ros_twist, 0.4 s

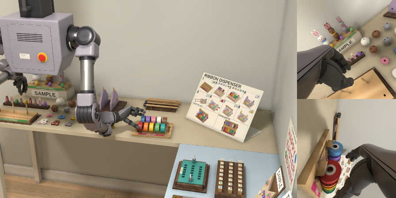R 273 -416 883, 10 -93 -35, 95 -2 30, 96, tips 15 -12 123, 26 105 124, 5 107 125, -11 40 66, -27 37 59. L 312 323 975, 0 0 -100, -100 0 0, 20, tips 15 -30 125, 22 -65 126, 5 -64 125, -11 -40 67, -27 -37 59. Base. Camera -1583 -865 1849, 90 19 -40, 21 -98 0

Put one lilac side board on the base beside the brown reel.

right_twist: {linear: {x: 0.036, y: -0.068, z: 0.043}, angular: {x: 0.12, y: 0.37, z: -0.46}}
right_gripper: {position: 0.070}
right_thumb: {thumb_x: 0.000, thumb_y: 0.040, thumb_z: 0.001}
right_index: {index_x: -0.003, index_y: -0.036, index_z: 0.001}
right_middle: {middle_x: 0.000, middle_y: -0.035, middle_z: 0.000}
right_ring: {ring_x: 0.000, ring_y: 0.000, ring_z: 0.000}
right_little: {little_x: 0.000, little_y: 0.000, little_z: 0.000}
left_twist: {linear: {x: 0.000, y: 0.000, z: 0.000}, angular: {x: 0.00, y: 0.00, z: 0.00}}
left_gripper: {position: 0.020}
left_thumb: {thumb_x: 0.000, thumb_y: 0.000, thumb_z: 0.000}
left_index: {index_x: 0.000, index_y: 0.000, index_z: 0.000}
left_middle: {middle_x: 0.000, middle_y: 0.000, middle_z: 0.000}
left_ring: {ring_x: 0.000, ring_y: 0.000, ring_z: 0.000}
left_little: {little_x: 0.000, little_y: 0.000, little_z: 0.000}
cmd_vel: {linear: {x: 0.000, y: 0.000}, angular: {z: 0.000}}
